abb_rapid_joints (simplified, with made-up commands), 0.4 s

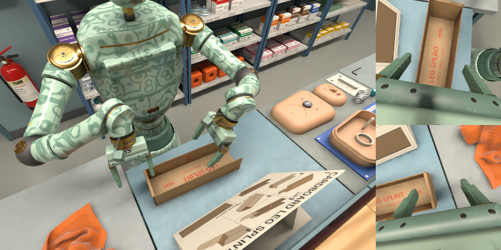R joints 69 39 -56 124 105 -141 -54, 495 -184 143, 42 -8 -91, -11 -99 3, 90. L joints 72 25 -51 94 120 -111 -1, 515 46 154, -5 -51 -86, -99 11 -1, 110. Torso joints 281. Base. Camera 835 -177 722, -58 31 -75, 48 88 -2
T_ROB_R: MoveAbsJ [68.9,38.6,-55.7,123.6,104.9,-141.4,-54.1], v10, fine, tool0;
T_ROB_R: g_MoveTo 90.4;
T_ROB_L: MoveAbsJ [71.7,24.9,-50.7,94.1,119.8,-111.2,-1.5], v10, fine, tool0;
T_ROB_L: g_MoveTo 110.0;
Set_torso [281.3];
Set_base [0.0,0.0,0.0];

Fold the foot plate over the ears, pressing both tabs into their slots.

T_ROB_R: MoveAbsJ [70.1,40.0,-55.4,124.0,107.0,-141.4,-54.1], v30, fine, tool0;
T_ROB_L: MoveAbsJ [71.6,24.9,-50.7,94.1,119.7,-111.2,-1.6], v10, fine, tool0;
